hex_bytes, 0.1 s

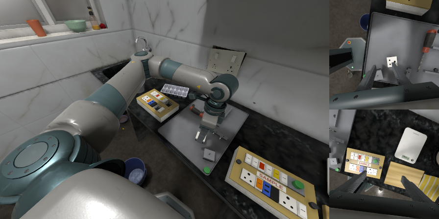R 531 301 31, 0 100 0, 84 0 -55, 128. L 172 448 280, -1 100 0, 45 0 89, 57. Base. Camera 1390, 0 71 71, 100 0 0

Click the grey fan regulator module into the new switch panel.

80080080080080080000073A76F85F7FF8057BD8DB800800800
